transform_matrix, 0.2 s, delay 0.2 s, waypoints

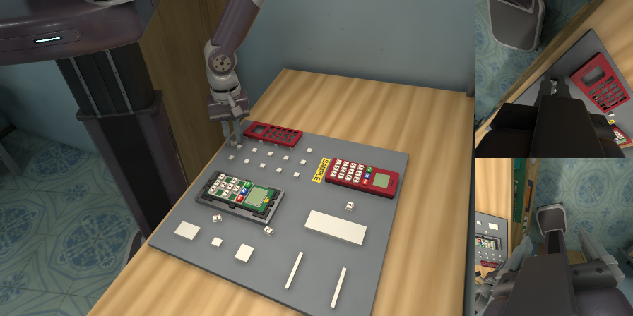R 341 -76 287, 0 0 -100, 0 -100 0, 94. L 36 345 30, 0 -1 -100, -12 99 -1, 14. Base. Camera 716 427 572, -74 -9 -67, -1 99 -12
right matrix: 1.000 0.000 -0.001 0.341 0.000 -1.000 -0.001 -0.076 -0.001 0.001 -1.000 0.287; gripper: 0.094
left matrix: -0.993 -0.118 0.000 0.036 -0.118 0.993 -0.008 0.345 0.001 -0.008 -1.000 0.030; gripper: 0.014
base: 0.000 0.000 0.000

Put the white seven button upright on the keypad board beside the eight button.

right matrix: 1.000 0.000 -0.001 0.341 0.000 -1.000 0.000 -0.076 -0.001 0.000 -1.000 0.287
left matrix: -0.991 -0.131 -0.001 0.036 -0.131 0.991 -0.006 0.345 0.001 -0.006 -1.000 0.050; gripper: 0.011
base: 0.000 0.000 -0.001
